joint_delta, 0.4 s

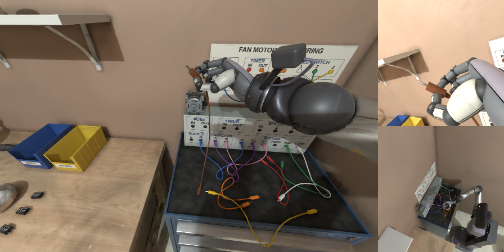R joints 160 55 56 122 94 8 -69, 418 28 1430, 5 98 -20, 96 0 26, 3, tips 14 28 90, 16 47 92, 5 38 52, -9 36 47. Torso joints 844. Base. Head 6 38. Camera 135 7 1530, 79 8 -61, 10 -100 0

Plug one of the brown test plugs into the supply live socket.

R466517514506464502508497t501507498i502494497r500500500 B500500500 E500500
